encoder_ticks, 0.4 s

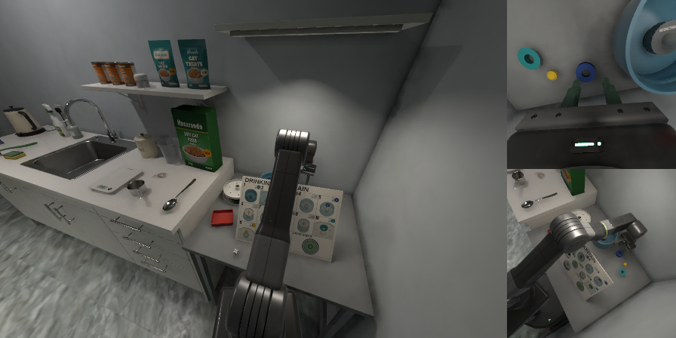R joints 15 63 44 0 73 9, 708 -245 97, -2 0 -100, 41 91 0, 41. Torso joints 460. Base. Camera -79 3 720, 82 4 -57, 5 -100 0
2221,2769,2550,2046,2882,2154,41,460,0,0,2048

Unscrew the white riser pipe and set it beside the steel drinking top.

2159,2697,2584,2050,2916,2400,41,460,0,0,2048
